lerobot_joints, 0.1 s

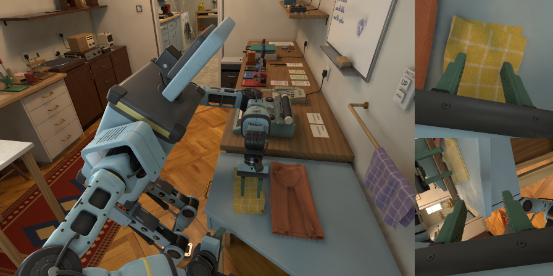R joints 52 94 -57 124 162 -36 -23, 352 -274 770, 19 88 -43, -8 -43 -90, 50. L joints 116 16 -92 106 82 -65 0, 436 -69 779, 0 -38 -93, -100 -1 1, 49. Torso joints 300. Base. Camera 424 -732 1459, -18 82 -55, 98 19 -4
{"right_j1.pos": 52.0, "right_j2.pos": 94.5, "right_j3.pos": -56.6, "right_j4.pos": 123.9, "right_j5.pos": 161.8, "right_j6.pos": -36.2, "right_j7.pos": -23.3, "right_grip.pos": 45, "left_j1.pos": 116.2, "left_j2.pos": 16.2, "left_j3.pos": -92.5, "left_j4.pos": 105.8, "left_j5.pos": 81.8, "left_j6.pos": -65.4, "left_j7.pos": 0.5, "left_grip.pos": 44, "t1.pos": 299.8, "forward.pos": 0.0, "left.pos": 0.0, "turn_left.pos": 0.0}

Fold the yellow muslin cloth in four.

{"right_j1.pos": 51.9, "right_j2.pos": 94.3, "right_j3.pos": -56.8, "right_j4.pos": 123.6, "right_j5.pos": 162.1, "right_j6.pos": -36.5, "right_j7.pos": -23.4, "right_grip.pos": 45, "left_j1.pos": 116.0, "left_j2.pos": 16.1, "left_j3.pos": -92.5, "left_j4.pos": 105.7, "left_j5.pos": 81.4, "left_j6.pos": -65.2, "left_j7.pos": 0.0, "left_grip.pos": 44, "t1.pos": 299.8, "forward.pos": 0.0, "left.pos": 0.1, "turn_left.pos": 0.0}
